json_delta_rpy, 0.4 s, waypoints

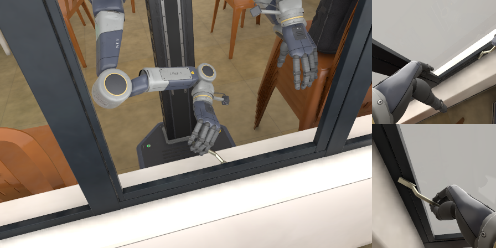R 431 -48 715, 45 -57 -69, 90 29 34, 0, tips 16 51 120, 21 58 126, 3 50 124, -13 53 121, -28 51 109. L 359 254 864, 0 0 -100, -100 0 0, 96, tips 15 12 123, 21 -106 124, 4 -106 125, -13 -107 122, -28 -104 102. Camera 1018 -199 1382, -72 14 -68, 25 97 -6

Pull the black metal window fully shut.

{"right": {"position": {"x": -3.1, "y": 23.3, "z": 19.1}, "rotation": {"roll": -16.5, "pitch": -2.4, "yaw": 4.4}, "thumb": {"thumb_x": 5.4, "thumb_y": 29.2, "thumb_z": -20.1}, "index": {"index_x": -1.4, "index_y": -27.7, "index_z": -13.0}, "middle": {"middle_x": 1.2, "middle_y": -7.9, "middle_z": -4.8}, "ring": {"ring_x": 0.8, "ring_y": -4.8, "ring_z": -2.1}, "little": {"little_x": 1.3, "little_y": 0.3, "little_z": 0.0}}, "left": {"position": {"x": -0.8, "y": 0.4, "z": 0.2}, "rotation": {"roll": 0.0, "pitch": -0.1, "yaw": 0.0}}}
